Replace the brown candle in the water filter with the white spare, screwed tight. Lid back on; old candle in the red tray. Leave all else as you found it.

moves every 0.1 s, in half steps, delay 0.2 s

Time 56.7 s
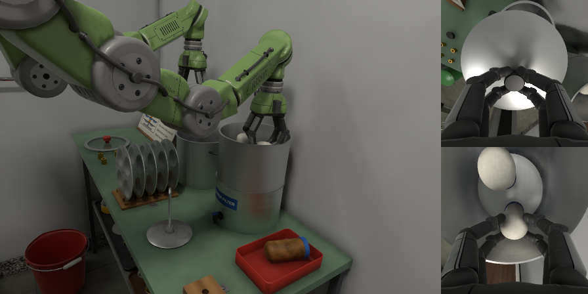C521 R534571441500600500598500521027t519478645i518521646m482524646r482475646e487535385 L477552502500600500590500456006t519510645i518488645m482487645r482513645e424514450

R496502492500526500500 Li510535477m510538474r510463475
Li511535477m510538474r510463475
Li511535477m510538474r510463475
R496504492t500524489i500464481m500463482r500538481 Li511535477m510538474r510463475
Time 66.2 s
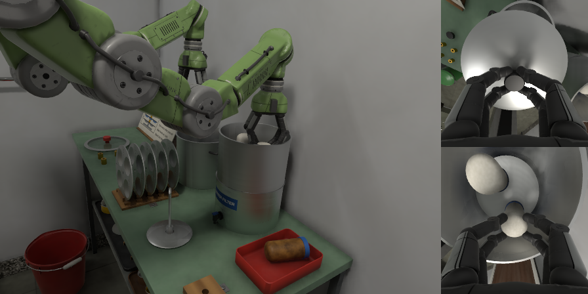C521 R534570440500600500600500508024t519482644i518522646m482522645r482478646e487535385 L477552502500600500590500456006t519510645i518488645m482487645r482513645e424514450

Li511535478m510538474r511463476
R498502495500500500500 Li511535477m510538473r511463475
Li511535477m510538473r511463475
Li511535478m510538474r511463476
Ri500463480m500464481r500538480 Li511535478m510538474r511463476
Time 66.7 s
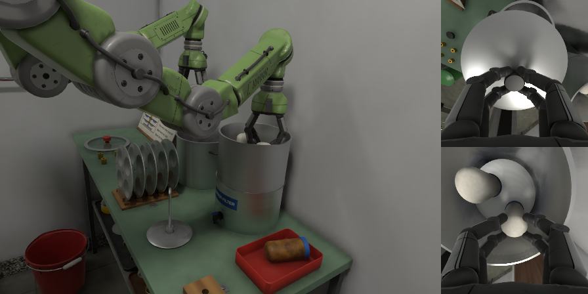C521 R534570440500600500598500482024t519482644i518522646m482522645r482478646e487535385 L477552502500600500590500456006t519510645i518488645m482487645r482513645e424514450

R497500497t499513495i500474489m500475490r500526489 Li511535478m510538474r511463476
Rt499498500i500495498m500495498r500506498 Li511535477m510538473r511463475
Rt499490502i500507501m500507501r500493501 Li511535477m510538473r511463475
Rt499488502i500509501m500509501r500492501 Li511535478m510538474r511463476
R498500495t499489502i500510501m500509501r500491501 Li511535478m510538474r511463476
R498496495t500495501i500505501 Li511535478m510538474r511463476
R498488495500496500500t500500501i500501500r500499500 Li511535477m510538473r511463475
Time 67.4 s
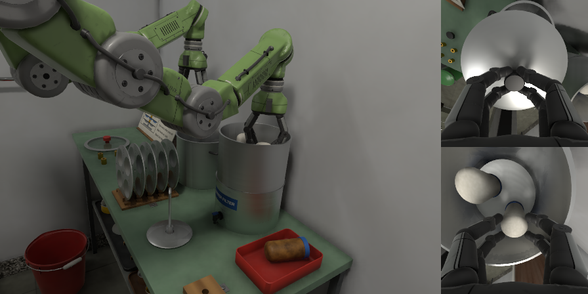C521 R534571441500600500598500482040t518472646i518528646m482527646r482472647e487535385 L477552502500600500590500456006t519510645i518488645m482487645r482513645e424514450

R498482495500484500500t500502500i500499500 Li511535477m510538473r511463475
R498482493500460500500 Li511535478m510538474r511463476
R498486493500432500500m500499501r500501500 Li511535478m510538474r511463476
R498492495500408500500m500498500 Li511535478m510538474r511463476
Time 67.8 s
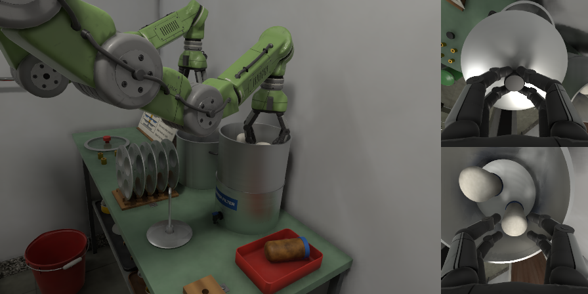C521 R534569441500600500599500490044t518470647i518530647m482531646r482469647e487534386 L477552502500600500590500456006t519510645i518488645m482487645r482513645e424514450

R497496497500392500500 Li511535477m510538473r511463475
R495498496500384500500 Li511535477m510538473r511463475
R498496495500382500500 Li511535478m510538474r511463476
R498498495500382500500 Li511535478m510538474r511463476
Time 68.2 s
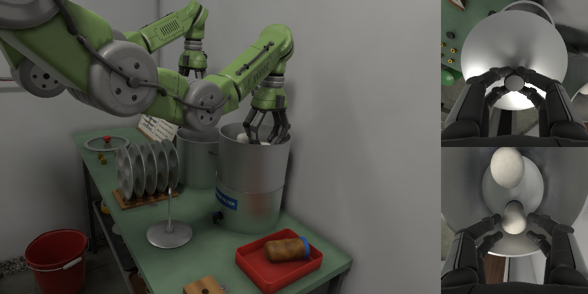C521 R534568441500600500584500554043t518471647i518530647m482530647r482470647e487532385 L477552502500600500590500456006t519510645i518488645m482487645r482513645e424514450

R498498495502382501500 Li511535478m510538474r511463476
R498498495500384500500 Li511535477m510538473r511463475
R499498496500384500500 Li511535477m510538473r511463475
R499498496500384500500 Li511535478m510538474r511463476
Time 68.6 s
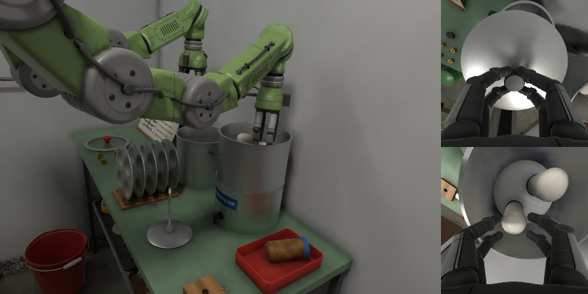C521 R534568440500600500516500599043t518471647i518530647m482530647r482471647e487531385 L477552502500600500590500456006t519510645i518488645m482487645r482513645e424514450

R499498496500382500500 Li511535478m510538474r511463476
R498498495500382500500 Li511535478m510538474r511463476
R498496495500382500500 Li511535477m510538473r511463475
R498498495500384500500 Li511535477m510538473r511463475
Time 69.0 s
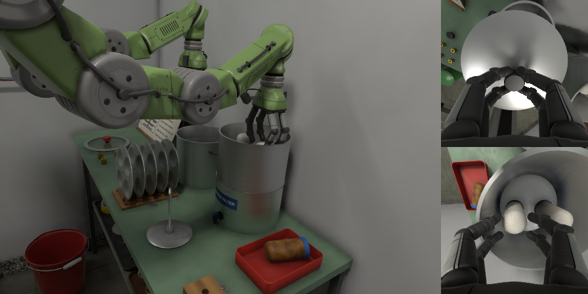C521 R534568440500600500438500578043t518471647i518530647m482529647r482471647e486528384 L477553502500600500590500456006t519510645i518488645m482487645r482513645e424514450

R499498497500384500500 Li511535478m510538474r511463476
R497498497500384500500 Li511535478m510538474r511463476
R497498497500382500500 Li511535478m510538474r511463476
R499498496500382500500 Li511535477m510538473r511463475
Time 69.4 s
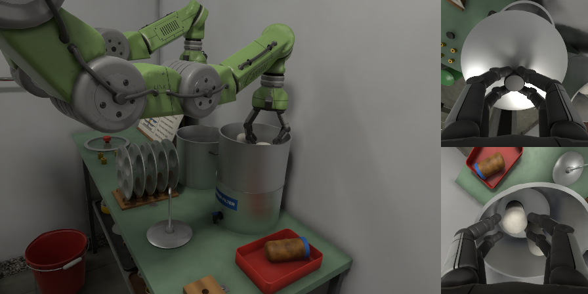C521 R534568440500600500400500507043t518471647i518530647m482529647r482471647e485525383 L477552502500600500590500456006t519510645i518488645m482487645r482513645e424514450

R499498497502384501500 Li511535477m510538473r511463475
R499498496502384501500 Li511535478m510538474r511463476
R498498495500384500500 Li511535478m510538474r511463476
R498498495501382498500 Li511535478m510538474r511463476
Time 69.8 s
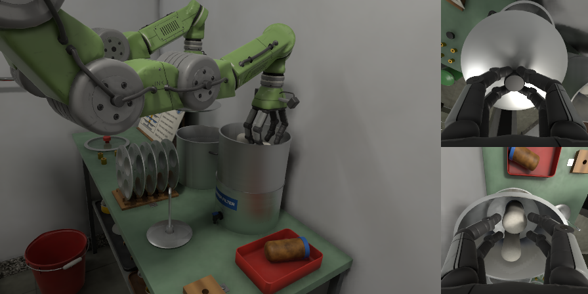C521 R534568441500600500428500431043t518471647i518530647m482529647r482471647e485521383 L477552502500600500590500456006t519510645i518488645m482487645r482513645e424514450

R497498497501382498500 Li511535477m510538473r511463475
R499498497500384500500 Li511535477m510538473r511463475
R499498496500384500500 Li511535478m510538474r511463476
R499498496502382501500e500486500 Li511535478m510538474r511463476
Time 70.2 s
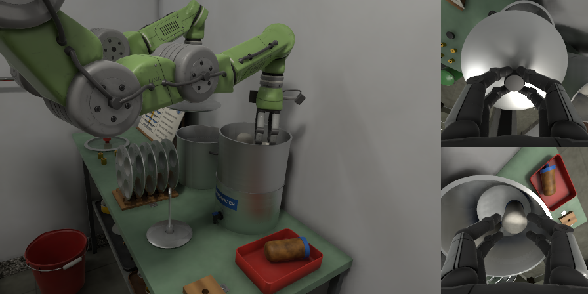C521 R534568440500600500503500400042t518471647i518529647m482529647r482471647e484518382 L477552502500600500590500456006t519510645i518488645m482487645r482513645e424514450

R499498496502382501500e502496501 Li511535478m510538474r511463476
R499498496500384500500e501498503 Li511535477m510538473r511463475
R499500496500388500500m500501500 Li511535477m510538473r511463475
R499504497500402500500 Li511535478m510538474r511463476
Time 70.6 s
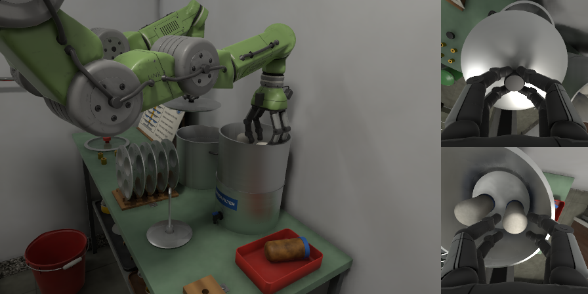C521 R534568440500600500569500428043t518471647i518529647m482528646r482471647e484515382 L477552502500600500590500456006t519510645i518488645m482487645r482513645e424514450

R499510496500424500500 Li511535478m510538474r511463476
R497514497500456500500 Li511535478m510538474r511463476
R499514497502480501500 Li511535477m510538473r511463475
R497510497 Li511535477m510538473r511463475
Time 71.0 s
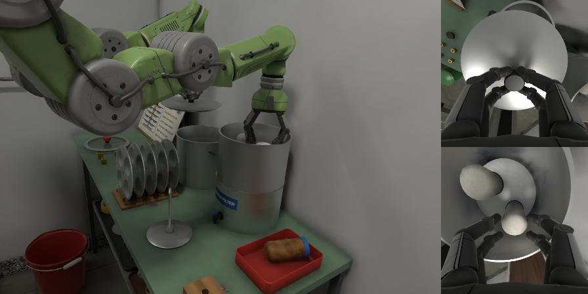C521 R534569440500600500600500493043t518471647i518529647m482529646r482471647e484513381 L477553502500600500590500456006t519510645i518488645m482487645r482513645e424514450

Li511535478m510538474r511463476
Li511535478m510538474r511463476
Li511535478m510538474r511463476
Li511535477m510538473r511463475
Li511535477m510538473r511463475
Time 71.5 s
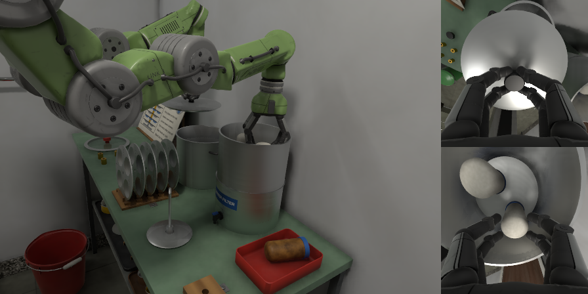C521 R534571440500600500600500497043t518471647i518529647m482529646r482471647e484514381 L477552502500600500590500456006t519510645i518488645m482487645r482513645e424514450

R499498496 Li511535478m510538474r511463476
Re504492501 Li511535478m510538474r511463476
Li511535478m510538474r511463476
Li511535477m510538473r511463475
Li511535477m510538473r511463475
R499498496t500501500i500499500m500500501r500501500 Li511535478m510538474r511463476
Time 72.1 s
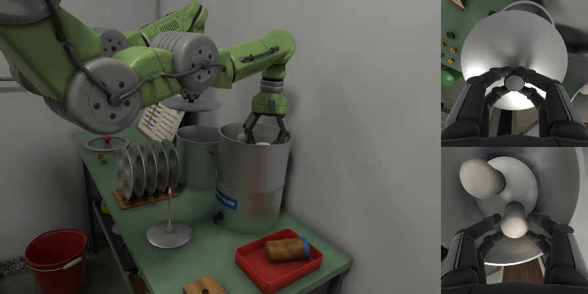C521 R534571440500600500600500497043t518471647i518529647m482529646r482471647e484513381 L477552502500600500590500456006t519510645i518488645m482487645r482513645e424514450

Rt500505500i500495500m500496500r500505500 Li511535478m510538474r511463476
Rm500495500 Li511535478m510538474r511463476
Rt500505500i500495500m500495500r500505500 Li511535477m510538473r511463475
Rt500500499i500499500m500495500r500505500 Li511535477m510538473r511463475
Rt500509498i500488497m500489497r500512497 Li511535478m510538474r511463476
Rt500520492i500472489m500473489r500527489 Li511535478m510538474r511463476
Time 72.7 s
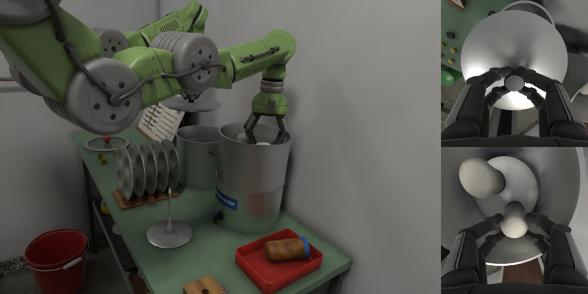C521 R534571440500600500600500497036t518474647i518526647m482525647r482475647e484513381 L477552502500600500590500456006t519510645i518488645m482487645r482513645e424514450

Rt500524491i500468486m500469486r500531486 Li511535478m510538474r511463476
Rt500522491 Li511535477m510538473r511463475
R498496495500516500500t500521492 Li511535477m510538473r511463475
R498496495500540500500m500471488 Li511535478m510538474r511463476
R499496496500572500500t499521492i500469486m500470487r500531486 Li511535478m510538474r511463476
R499496496500602500500i500470487m500471488r500530487 Li511535478m510538474r511463476
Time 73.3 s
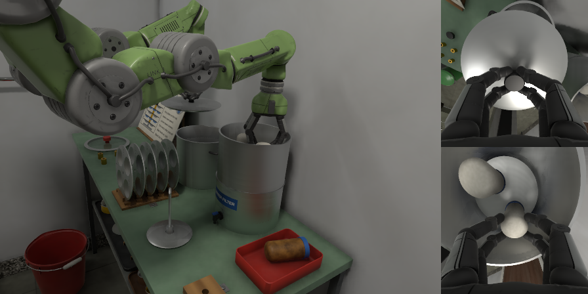C521 R534571440500600500600500493031t519477646i518524646m482523646r482477646e484513381 L477553502500600500590500456006t519510645i518488645m482487645r482513645e424514450

R498498495500618500500t499523491i500467485m500469486r500533485 Li511535477m510538473r511463475
R498498495500624500500t500525489i500463482m500464482r500536482 Li511535477m510538473r511463475
R499498496502626501500t500528487i500459478m500460478r500540478 Li511535478m510538474r511463476
R499498496503626499500t499526489i500462481m500464482r500537482 Li511535478m510538474r511463476
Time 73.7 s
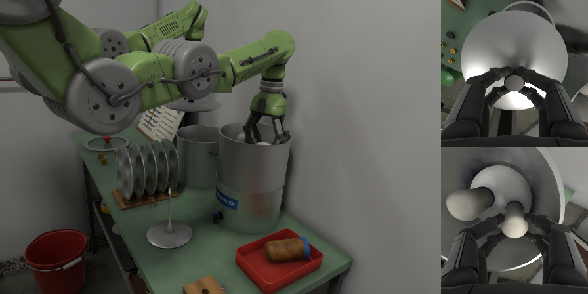C521 R534571440500600500582500443031t519477646i518524646m482523646r482477646e484517381 L477553502500600500590500456006t519510645i518488645m482487645r482513645e424514450

R499498496500624500500t499528488i500460479m500461479r500539479 Li511535478m510538474r511463476
R499498496502624501500t499527487i500460478m500460478r500540478 Li511535477m510538473r511463475
R499498496502626501500 Li511535477m510538473r511463475
R498498495502626501500i500459478 Li511535478m510538474r511463476
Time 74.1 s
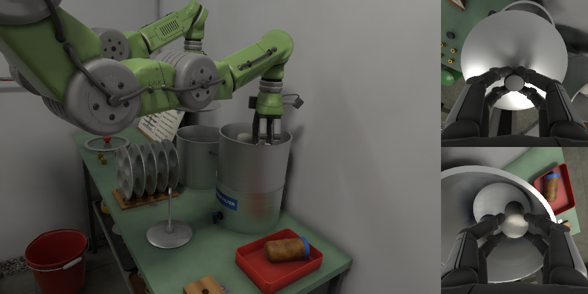C521 R534571440501600499498499400029t519478646i518523646m482523646r482477646e484521382 L477552502500600500590500456006t519510645i518488645m482487645r482513645e424514450

R498498495500624500500 Li511535478m510538474r511463476
R498498495500624500500 Li511535478m510538474r511463476
R498498495500624500500 Li511535477m510538473r511463475
R498498493502624501500 Li511535477m510538473r511463475
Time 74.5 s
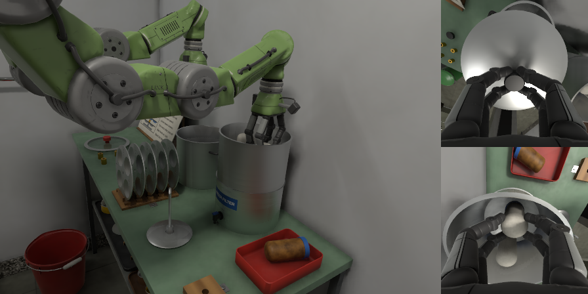C521 R534571440500600500421500439029t519478645i518523646m482522646r482477646e485526382 L477553502500600500590500456006t519510645i518488645m482487645r482513645e424514450

R498498493502624501500 Li511535478m510538474r511463476
R498498495501624503500 Li511535478m510538474r511463476
R498498495499624502500 Li511535478m510538474r511463476
R498498495500624500500 Li511535477m510538473r511463475
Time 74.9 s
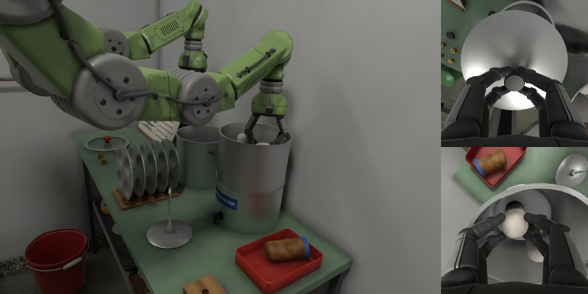C521 R534571440501600500403501522029t519478645i518523646m482523646r482477646e485529383 L477553502500600500590500456006t519510645i518488645m482487645r482513645e424514450

R498498495500624500500 Li511535477m510538473r511463475
R498498495502622501500 Li511535478m510538474r511463476
R498498495502624501500 Li511535478m510538474r511463476
R498500495502624501500 Li511535478m510538474r511463476
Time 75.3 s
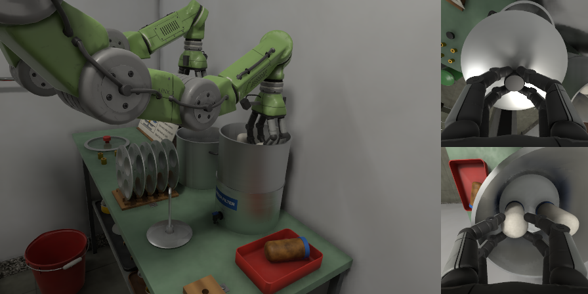C521 R534571440500600500455500589029t519478645i518523646m482522646r482477646e486532384 L477553502500600500590500456006t519510645i518488645m482487645r482513645e424514450

R498500495502620501500t498524490i501462481m501464481r501536481 Li511535477m510538473r511463475
R498498495502612501500t498526488i501459478m501461478r501539478 Li511535477m510538473r511463475
R498498495502604501500i501459477m501460478r501540478 Li511535478m510538474r511463476
R498498495501596498500t499527488i501459477m501460478r501540478 Li511535478m510538474r511463476
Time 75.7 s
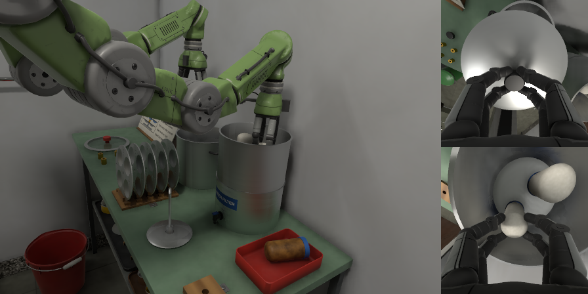C521 R534571440500600499539501592029t519478645i518523646m482522646r482478646e486533384 L477552502500600500590500456006t519510645i518488645m482487645r482513645e424514450

R498498495501584498500i501459478m501460478r501540478 Li511535478m510538474r511463476
R499498497501576498500 Li511535477m510538473r511463475
R499498496500570500500i501459478m501460478r501540478 Li511535477m510538473r511463475
R498498495500564500500i501459478m501460478r501540478 Li511535478m510538474r511463476
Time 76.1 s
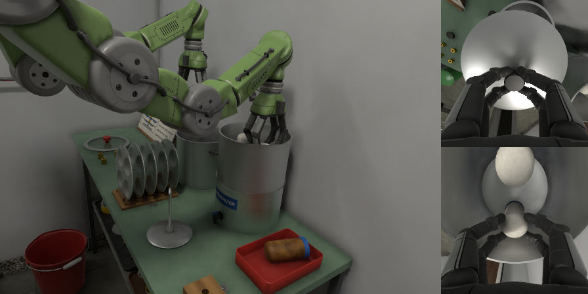C521 R534571440500600500589500547029t519478645i518523646m482522646r482478646e487534384 L477552502500600500590500456006t519510645i518488645m482487645r482513645e424514450

R499498497501546498500i501459478m501460478r501540478 Li511535478m510538474r511463476
Rt499525489i501462480m501463480r501538480 Li511535478m510538474r511463476
R499502496500508500500i501462479m501463479r501539478 Li511535477m510538473r511463475
Ri501462479m501463479r501538479 Li511535477m510538473r511463475
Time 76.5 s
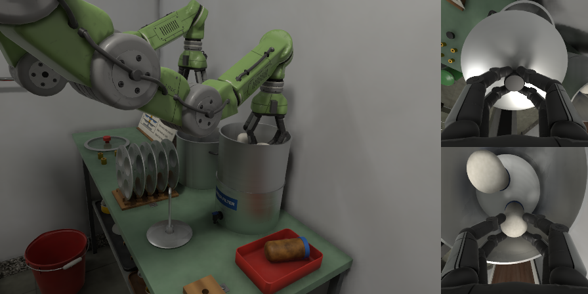C521 R534571440500600500600500509027t519479645i518521646m482521646r482478646e487534385 L477552502500600500590500456006t519510645i518488645m482487645r482513645e424514450

Rt499522491i501465482m501466482r501535482 Li511535478m510538474r511463476
Rt500511497i501483494m501484494r501517494 Li511535478m510538474r511463476
R500500494t500499500i500501500m500500501r500500501 Li511535478m510538474r511463476
Rm500501500r500499500 Li511535477m510538473r511463475
Rt500499500i500502500m500502500r500498500 Li511535477m510538473r511463475
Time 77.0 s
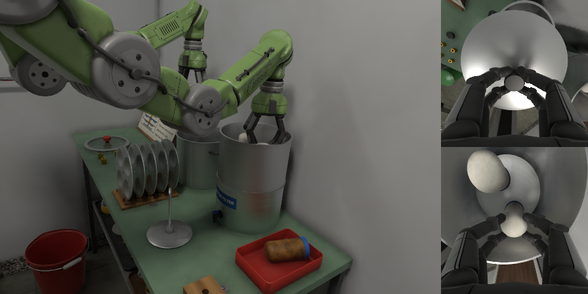C521 R534571440500600500600500504027t519478646i518522646m482521646r482478646e487534385 L477552502500600500590500456006t519510645i518488645m482487645r482513645e424514450

R498502495t500499499i500503500m500503499r500498499 L515494482500502500500i511535478m510538474r511463476
Rt500497500i500505501m500504500r500496500 L534490463500506500500i511535478m510538474r511463476
R498488495i500505500m500505500r500496500 L556484439499512497500i511535478m510538474r511463476
R498468493t500497500i500505500r500496500 L570482423499516497500i511535477m510538473r511463475
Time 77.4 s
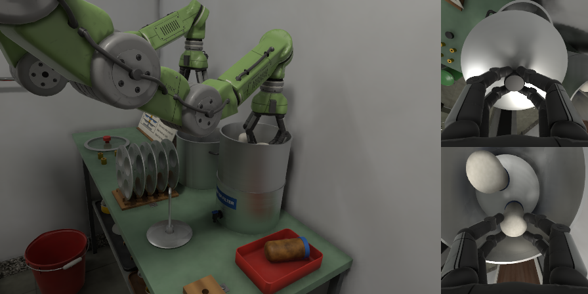C521 R534571440500600500600500503032t519475645i518524646m482523645r482475646e487534385 L479552500500600500589500455006t519510645i518488645m482487645r482513645e425514450

R498450489501498498500 L574484418500518500500i511535477m510538473r511463475
R494444481t500499500m500502500r500499500 L570486423500520500500i511535478m510538474r511463476
R493448466499496497500t499499501m500502501 L567488426500520500500i511535478m510538474r511463476
R502454441499496497500 L570490423501522498500i511535478m510538474r511463476
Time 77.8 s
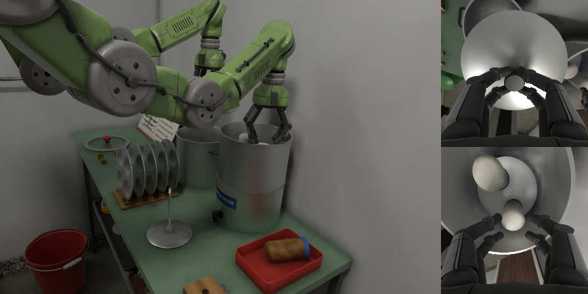C521 R535566440500600500600500503040t519472645i518529646m482527646r482471646e487531385 L491550488500600499585499447006t519510645i518488645m482487645r482513645e431512445

R515466418500496500500r500499501 L577494417503524499500i511535477m510538473r511463475
R525480401500494500500t500499500 L582496415502526501500i511535477m510538473r511463475
R532488394500494500500 L584498415502526501500i511535478m510538474r511463476
R533494391499496502500i500500501 L583504417501526498500i511535478m510538474r511463476
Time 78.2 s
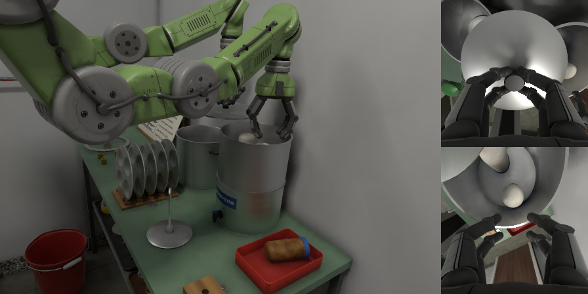C521 R535558429501600500600499505042t518471646i518529646m482530647r482471646e485523377 L506549472500600500575500434006t519510645i518488645m482487645r482513645e440510439

R530496392499496502500 L574512425501524498500i511535478m510538474r511463476
R529496396500496500500 L557518442499520496500i511535477m510538473r511463475
R526496405500496500500 L538522460499516496500i511535477m510538473r511463475
R520496422 L515520482i511535478m510538474r511463476
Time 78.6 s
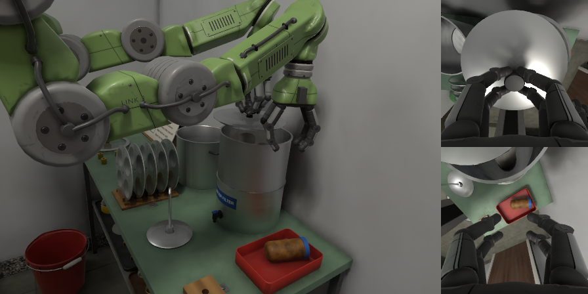C521 R542557405500600500600500509043t518470646i518530647m482530647r482470647e483522364 L525551454499600501560501420006t519510645i518488645m482487645r482513645e452507433

R513496445 L501516496499504497500i511535478m510538474r511463476
R505496474498498499500 L494516504i511535478m510538474r511463476
R498498493 L494516504i511535477m510538473r511463475
L495516502i511535477m510538473r511463475
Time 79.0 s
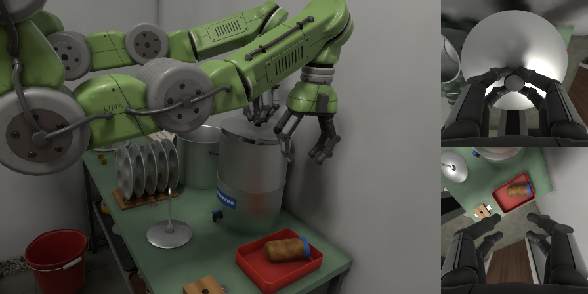C521 R547557390500600501599500511043t518470646i518529647m482530647r482470647e483522355 L529555450500600500555500417006t519510645i518488645m482487645r482513645e456509431

Re496466499 L496512501i511535478m510538474r511463476
Re496464499 L496506499i511535478m510538474r511463476
Re496464499 Li511535478m510538474r511463476
Li511535478m510538474r511464476
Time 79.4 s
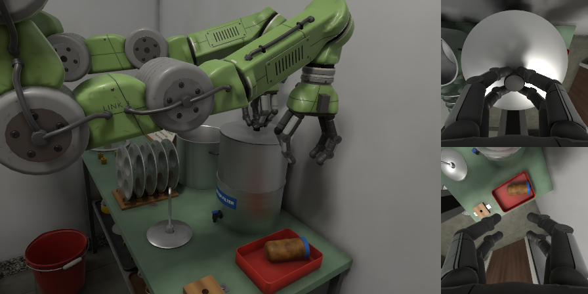C521 R547557390500600500599500512043t518470646i518529647m482530647r482470647e483522355 L529558451501600500556500417006t519510645i518488645m482487645r482512645e455512431

R498498499 Li511535477m510538473r511463475
L496500499t498484491i506526486m505528484r506473485
L496498499t499496499i502506498m502507498r502493498
L497496497t500501500i500499500m500499500r500501500
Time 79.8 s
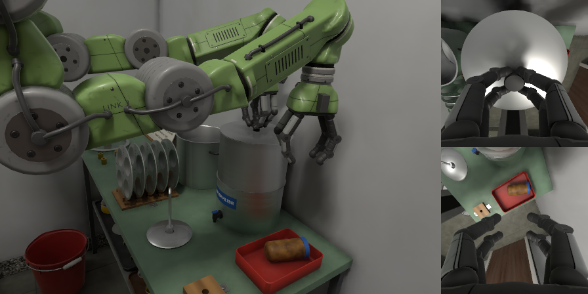C521 R546557390500600500599500512043t518470646i518529647m482530647r482470647e483522355 L529558451501600500556500417006t519510645i518488645m482487645r482512645e455512431

Lt499501500i500499500m500499500r500501500
Lt499502500i500499500m500499500r500501500
Lt499502499i500499499m500499499r500502499
L496492499t499508500i500494500m500494500r500507500
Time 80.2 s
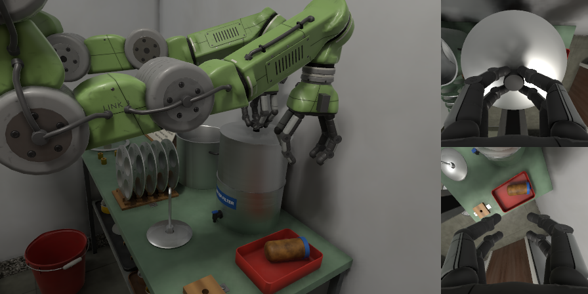C521 R547557390500600500599500512043t518470646i518529647m482530647r482470647e483522355 L529558450501600500556500417011t520512646i518485646m482484646r482515646e455512431

L496478501t499517500i500486500m500486500r500516500
L493464502t499524501i500479500m500479500r500520501
L485460512500498500500t500520501i500478500m500478500r500520501
L472462524500494500500t500515501i500483501m500483501r500517501
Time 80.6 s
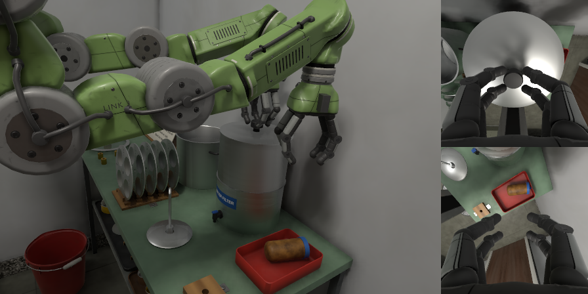C521 R547557390500600500599500512043t518470646i518529647m482530647r482470647e483522355 L529556450500600500556500417033t518525646i518476646m482475646r482525646e455511431

L452470544500490500500i500491500m500492500r500510500
L436476560500488500500m500497500r500505500
L429482566499488502500i500499500
L433484563499488502500
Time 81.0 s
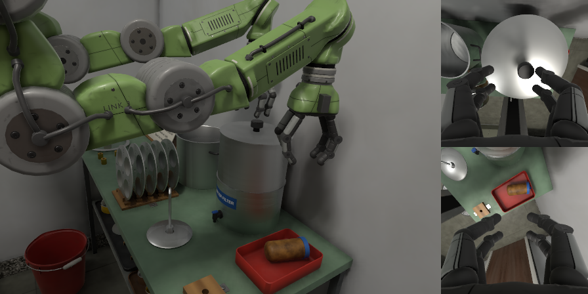C521 R547557390500600500599500512043t518470646i518529647m482530647r482470647e483522355 L524549455501600500559500419070t518543647i518457647m482456647r482542647e452508433

L444490550499492502500
L460492534499496502500
L479496518501498503500
hold
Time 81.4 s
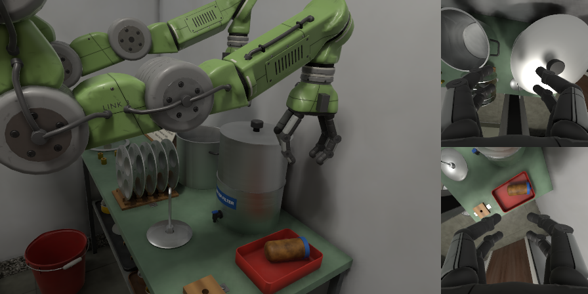C521 R546556390500600500599500512043t518470646i518529647m482530647r482470647e483522355 L511546468501600500565499424072t518544647i518456646m482456646r482544647e443507438

hold
hold
hold
hold
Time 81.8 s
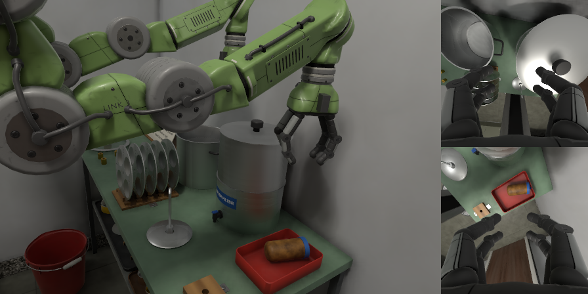C521 R547557390500600500599500512043t518470646i518529647m482530647r482470647e483522355 L509546470500600500565500424072t518544647i518456646m482456646r482544647e442507439

L496498501
L495498502
hold
L497500501
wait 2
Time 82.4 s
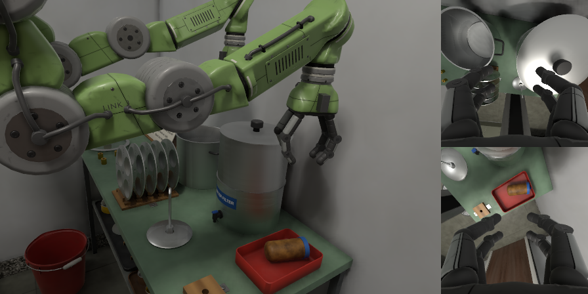C521 R547557390500600500599500512043t518470646i518529647m482530647r482470647e483522355 L509546470500600500565500424072t518544647i518456646m482456646r482544647e442507439

hold
hold
hold
hold
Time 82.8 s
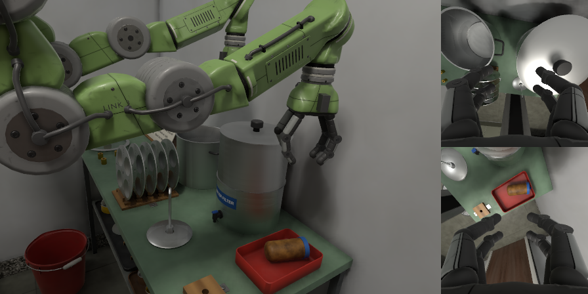C521 R547557390500600500599500512043t518470646i518529647m482530647r482470647e483522355 L509546470500600500565500424072t518544647i518456646m482456646r482544647e442507439

hold
hold
hold
hold
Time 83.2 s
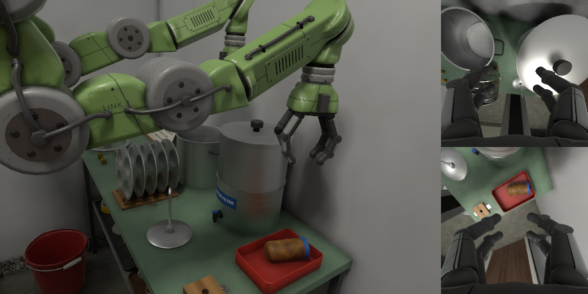C521 R547557390500600500599500512043t518470646i518529647m482530647r482470647e483522355 L509546470500600500565500424072t518544647i518456646m482456646r482544647e442507439

done
